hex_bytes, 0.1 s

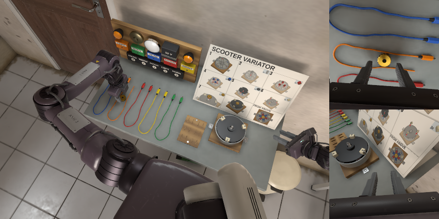R 477 976 316, -43 66 62, 82 0 58, 29. L -228 1049 554, 0 100 0, 38 0 93, 52. Base. Camera 1093, -1 91 41, 100 1 0

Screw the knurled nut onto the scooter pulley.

800800800800800800BBB8087FC8018068017EE863800800800
